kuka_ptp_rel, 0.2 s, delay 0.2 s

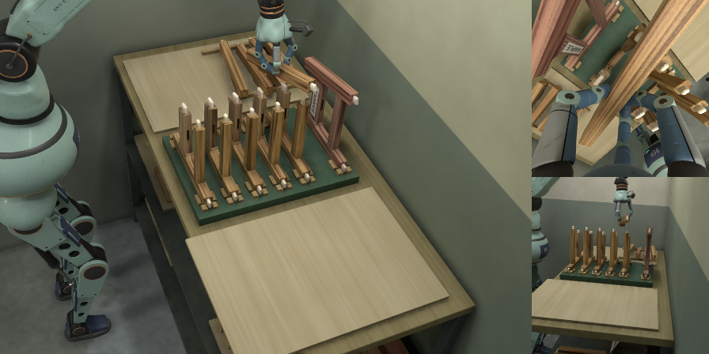R joints 16 34 67 -9 66 153, 595 -216 294, 9 -19 -98, -97 -24 -4, 17, tips 0 -24 146, 5 12 141, -5 12 141. Torso joints 308. Base. Camera -32 -1434 1315, 32 62 -72, 92 -39 7

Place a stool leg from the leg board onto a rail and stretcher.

PTP_REL {A1 0.77, A2 1.09, A3 -0.80, A4 0.29, A5 -0.12, A6 0.80}
GRIP(2.4)
